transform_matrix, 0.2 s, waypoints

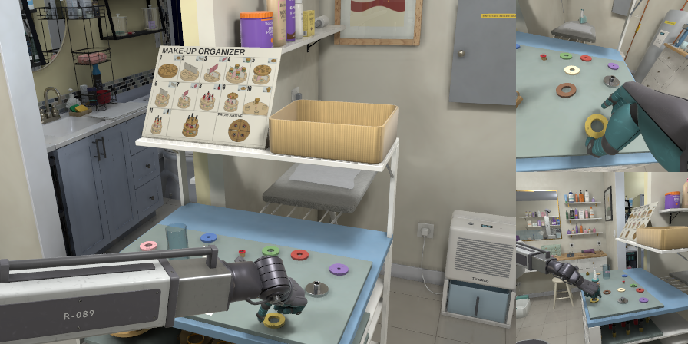R 634 -261 49, 12 41 -90, 95 -32 -2, 37, tips 15 9 122, 15 86 123, 6 36 86, -8 31 78, -18 33 70. Base. Camera -277 -718 775, 83 44 -35, 46 -89 -4
matrix: 0.296 0.948 0.117 0.634 0.855 -0.318 0.410 -0.261 0.426 -0.022 -0.905 0.049; gripper: 0.037; thumb: 0.015 0.009 0.122; index: 0.015 0.086 0.123; middle: 0.006 0.036 0.086; ring: -0.008 0.031 0.078; little: -0.018 0.033 0.070
base: 0.000 0.000 0.000

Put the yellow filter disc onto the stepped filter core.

matrix: 0.297 0.948 0.116 0.634 0.855 -0.318 0.409 -0.262 0.425 -0.022 -0.905 0.041; ring: -0.008 0.031 0.077
